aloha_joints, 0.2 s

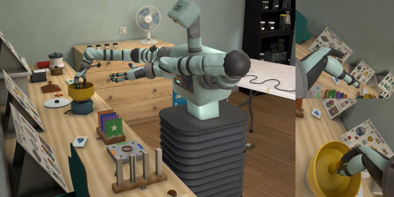R joints 15 80 0 68 127 -78 -25, 460 -590 153, 1 0 -100, 90 43 1, 26, tips 13 19 105, 18 57 106, 3 58 106. L joints -63 128 83 137 -164 36 7, 432 83 413, 28 -96 -5, -90 -28 33, 81, tips 13 10 103, 18 -89 104, 3 -89 105. Torso joints 250. Base. Camera 873 1372 783, -37 -86 -34, -92 40 -2
[-1.099, 2.241, 1.454, 2.396, -2.865, 0.633, 0.123, 1.00, 0.013, 0.010, 0.103, 0.018, -0.089, 0.104, 0.003, -0.089, 0.105, 0.265, 1.401, -0.007, 1.192, 2.217, -1.365, -0.439, 0.32, 0.013, 0.019, 0.105, 0.018, 0.057, 0.106, 0.003, 0.058, 0.106, 0.250, 0.000, 0.000, 0.000]

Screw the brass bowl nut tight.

[-1.098, 2.242, 1.454, 2.396, -2.865, 0.634, 0.123, 1.00, 0.013, 0.010, 0.103, 0.018, -0.089, 0.104, 0.003, -0.089, 0.105, 0.257, 1.405, -0.005, 1.199, 2.210, -1.353, -0.427, 0.10, 0.014, 0.039, 0.100, 0.017, 0.046, 0.102, 0.003, 0.051, 0.103, 0.250, 0.000, 0.000, 0.000]
